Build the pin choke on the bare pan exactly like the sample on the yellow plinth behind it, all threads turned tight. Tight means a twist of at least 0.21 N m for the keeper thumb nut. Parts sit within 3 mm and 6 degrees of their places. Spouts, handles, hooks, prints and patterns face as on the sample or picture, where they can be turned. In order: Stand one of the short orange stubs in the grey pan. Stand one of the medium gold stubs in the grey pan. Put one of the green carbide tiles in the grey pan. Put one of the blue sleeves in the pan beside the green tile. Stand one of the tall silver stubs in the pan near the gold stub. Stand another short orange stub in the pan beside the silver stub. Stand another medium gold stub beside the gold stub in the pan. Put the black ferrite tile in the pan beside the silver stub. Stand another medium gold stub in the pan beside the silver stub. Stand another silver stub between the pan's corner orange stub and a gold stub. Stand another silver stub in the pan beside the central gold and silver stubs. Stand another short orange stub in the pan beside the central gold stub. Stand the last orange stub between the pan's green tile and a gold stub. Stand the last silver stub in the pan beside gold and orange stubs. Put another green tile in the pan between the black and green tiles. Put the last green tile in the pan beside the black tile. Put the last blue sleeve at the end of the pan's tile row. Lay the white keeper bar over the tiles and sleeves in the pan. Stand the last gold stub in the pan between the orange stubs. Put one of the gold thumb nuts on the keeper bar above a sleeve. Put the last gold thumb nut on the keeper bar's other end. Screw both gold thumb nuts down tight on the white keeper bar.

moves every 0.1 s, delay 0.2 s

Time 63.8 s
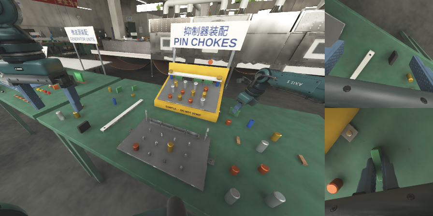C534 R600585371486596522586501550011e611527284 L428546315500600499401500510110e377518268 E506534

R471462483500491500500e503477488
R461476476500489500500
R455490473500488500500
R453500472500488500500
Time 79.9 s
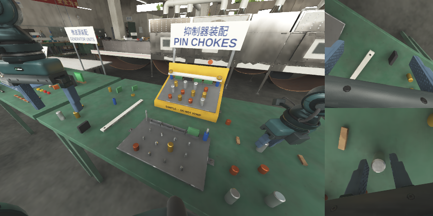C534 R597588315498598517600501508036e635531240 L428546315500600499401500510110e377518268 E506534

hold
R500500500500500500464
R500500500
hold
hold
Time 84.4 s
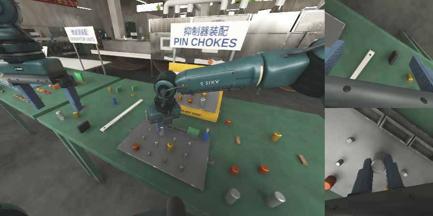C534 R501584332493598516594501533021e574512298 L428546315500600499401500510110e377518268 E506534

R500503499
hold
hold
R500500500500500500511
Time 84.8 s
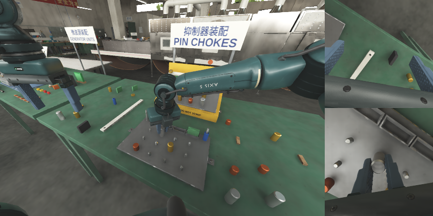C534 R501586332493598516594501533021e574513298 L428546315500600499401500510110e377518268 E506534

hold
hold
hold
hold
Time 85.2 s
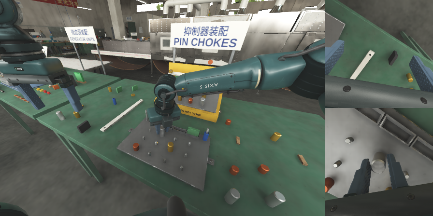C534 R501586332493598516594501533032e574513298 L428546315500600499401500510110e377518268 E506534

R500492500
R500481501
R506469502
R513461504
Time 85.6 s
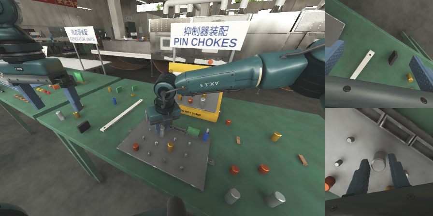C534 R501582332493598517594501533032e574512297 L428546315500600499401500510110e377518268 E506534

R526468507
R540483510499500499512
R548495512
R550503512
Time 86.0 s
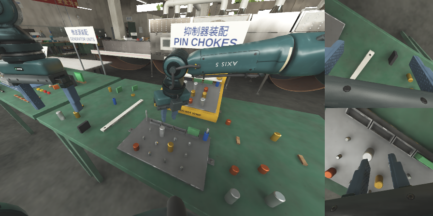C534 R513569335494598516594500533036e583508293 L428546315500600499401500510110e377518268 E506534

R549507512
R550508513e531508486
R550508512
R550508512
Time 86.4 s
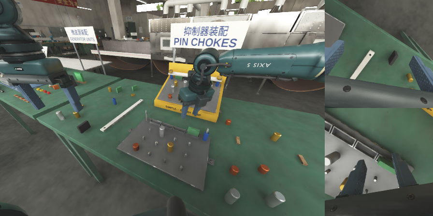C534 R538571341494599516594500533044e599512287 L428546315500600499401500510110e377518268 E506534

R550508513
R549508513
R549508512
R550508512
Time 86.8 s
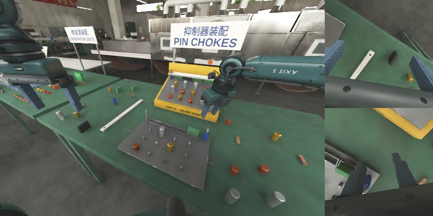C534 R557574346494599516594500533044e610517281 L428546315500600499401500510110e377518268 E506534

R548510512e514509489
R546512512500499499500e511508491
R535514509
R520515505
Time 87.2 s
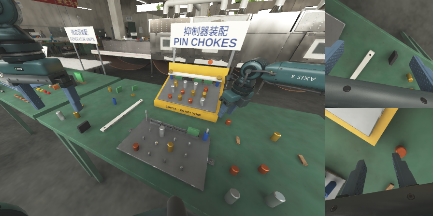C534 R579579351494599516594500534044e617522276 L428546315500600499401500510110e377518268 E506534

R509511502
hold
hold
hold
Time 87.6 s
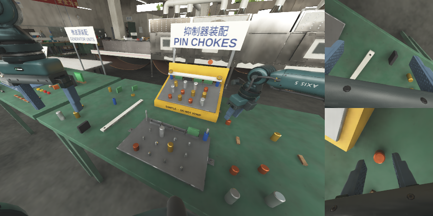C534 R584584353494599516594500534044e618525275 L428546315500600499401500510110e377518268 E506534

hold
R499510500500501501492
R499520500500501502500
R500520500
R500515500
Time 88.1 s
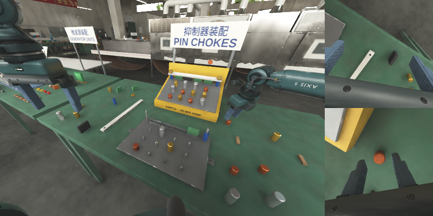C534 R584588353493598516594501533036e619526276 L428546315500600499401500510110e377518268 E506534

R500508500
R500503500
hold
R500500500500500500464
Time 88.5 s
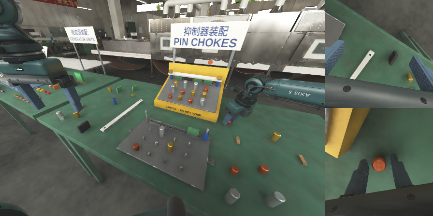C534 R584592353493598516594501533036e619528276 L428546315500600499401500510110e377518268 E506534

hold
hold
hold
hold
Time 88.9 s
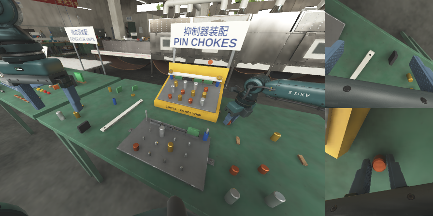C534 R584592353493598516594501533022e619528276 L428546315500600499401500510110e377518268 E506534

hold
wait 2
R499489499
R495477498
R484469495500498500500
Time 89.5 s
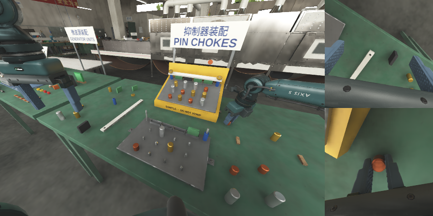C534 R584589352493598516594501533021e619527276 L428546315500600499401500510110e377518268 E506534

R472468491500497500500
R462475486500497500500e492483502
R455483484500497500500e489484505
R452489483500496500500e487487508
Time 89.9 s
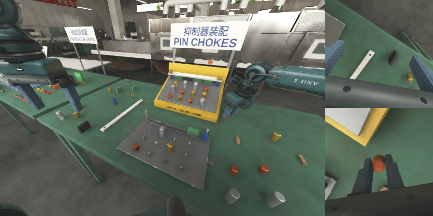C534 R570577347493598516593501537021e616521276 L428546315500600499401500510110e377518268 E506534

R452493482500496500500
R451494482500496500500
R451494483500496501500
R452494483500496501500
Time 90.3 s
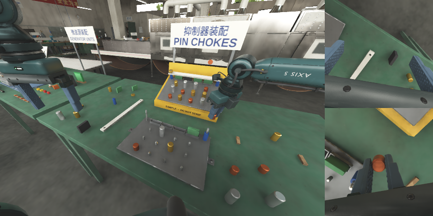C534 R548573340492598516590500543021e610516280 L428546315500600499401500510110e377518268 E506534

R452494482500496500500
R451494482500495500500e472486514
R452493483500495500500
R452494482500496500500
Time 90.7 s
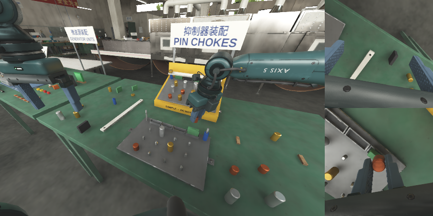C534 R527571332491598515587500549021e599511287 L428546315500600499401500510110e377518268 E506534

R451496482500496501500
R452500483500496501500
R454507483500496500500
R463521486500497500500
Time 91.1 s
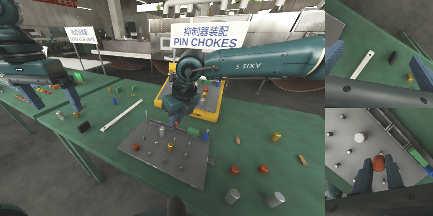C534 R506570324490598515584500554021e584508292 L428546315500600499401500510110e377518268 E506534

R473531490500498501500e475508510
R486530495500498501500
R495523498
R499513499
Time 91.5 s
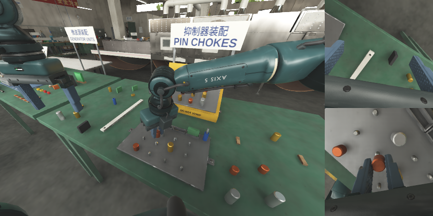C534 R496582320489598514582501557021e573510297 L428546315500600499400500510110e378518268 E506534

R500504500
hold
hold
hold
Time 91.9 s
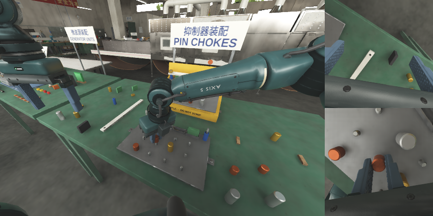C534 R495584320489598514582501557021e573512298 L428546315500600499401500510110e377518268 E506534

R501501500
R501503501
R501505501
R500505500
R500505499
R500505500
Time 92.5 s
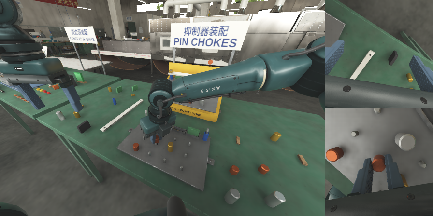C534 R496586321489598514582501557021e573512298 L428546315500600499401500510110e377518268 E506534

R500506500
R500506500
R500505500
R500505500
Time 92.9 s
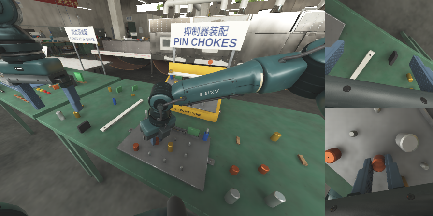C534 R496588320489598514582501557021e573514299 L428546315500600499401500510110e377518268 E506534

hold
hold
hold
hold
